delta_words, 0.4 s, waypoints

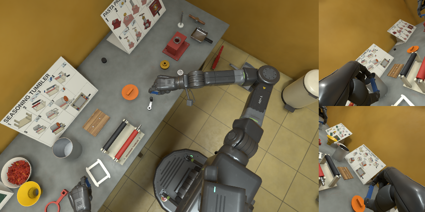R -27 981 365, -46 89 1, -89 -46 1, 19, tips 14 24 124, 14 70 125, 6 45 63, -10 43 56, -22 42 51. L -321 986 -57, -16 89 43, 32 46 -83, 18, tips 16 -25 124, 15 -71 125, 7 -45 63, -10 -43 56, -22 -42 51. Base. Camera 1225, -1 96 29, 100 1 0

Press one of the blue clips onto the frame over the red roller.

R right 2 down 3 away 5 tipaway 0 close 15t504530490i505472490m500500500r500500500l501500500 L right 2 up 2 away 5 tipaway 0 close 15t503471490i504529490m500500500r500501500l500500500 B506534499
